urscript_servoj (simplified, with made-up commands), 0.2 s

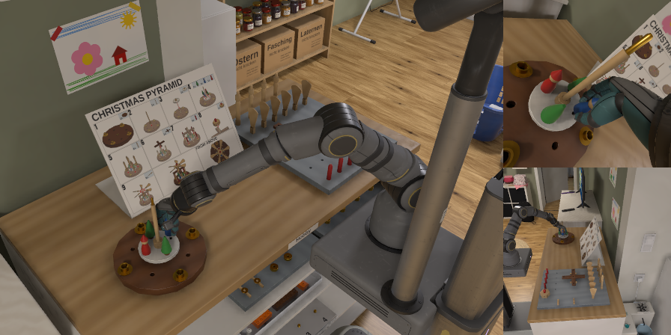R joints -63 41 -12 83 -35 39 81, 441 405 82, 0 3 -100, 100 -1 0, 16, tips 12 25 104, 20 53 105, 6 52 106. Torso joints 584. Base. Camera -308 861 971, 56 -54 -63, -69 -72 1
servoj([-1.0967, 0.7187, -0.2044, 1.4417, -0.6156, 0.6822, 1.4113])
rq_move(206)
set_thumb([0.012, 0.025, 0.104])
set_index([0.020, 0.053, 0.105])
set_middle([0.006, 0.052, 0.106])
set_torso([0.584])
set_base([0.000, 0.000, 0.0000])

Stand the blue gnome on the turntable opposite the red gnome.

servoj([-1.0981, 0.7197, -0.2063, 1.4465, -0.6179, 0.6760, 1.4154])
rq_move(253)
set_thumb([0.013, 0.033, 0.102])
set_index([0.019, 0.050, 0.104])
set_middle([0.006, 0.047, 0.104])
set_base([0.000, 0.000, 0.0004])
